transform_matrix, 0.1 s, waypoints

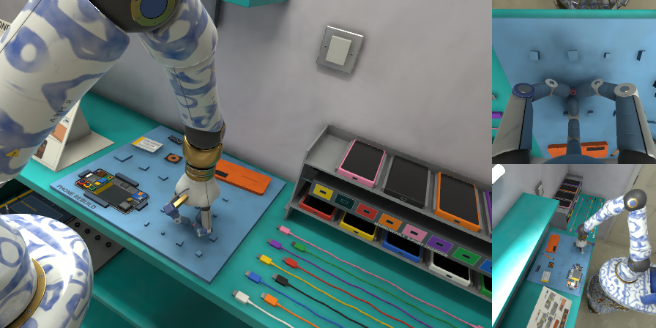R 414 -121 824, 0 0 -100, 50 87 0, 16, tips 0 -15 133, 14 9 132, -14 8 133. Base. Camera -34 -390 1375, 76 30 -57, 47 -87 17
matrix: -0.866 0.500 0.004 0.414 0.500 0.866 0.001 -0.121 -0.003 0.003 -1.000 0.824; gripper: 0.016; thumb: 0.000 -0.015 0.133; index: 0.014 0.009 0.132; middle: -0.014 0.008 0.133
base: 0.000 0.000 0.000

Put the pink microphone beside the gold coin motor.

matrix: -0.865 0.501 -0.003 0.414 0.501 0.865 -0.001 -0.121 0.002 -0.003 -1.000 0.822; gripper: 0.008; thumb: 0.000 -0.011 0.133; index: 0.010 0.006 0.132; middle: -0.009 0.006 0.133
base: 0.000 0.000 0.001
